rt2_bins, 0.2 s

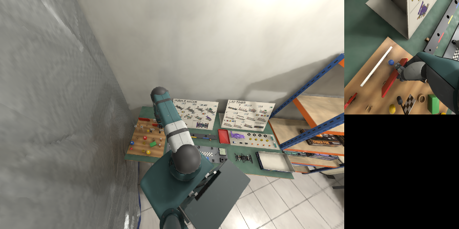R 541 -153 49, 48 36 -80, -64 -48 -60, 0, tips 41 67 109, 20 46 120, 4 48 120. Base. Camera -4 125 1053, 45 -38 -81, -65 -76 0

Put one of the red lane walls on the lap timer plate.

0 128 128 144 128 128 128 255 128 128 128 128 128 128 128 128 128 128 128 128
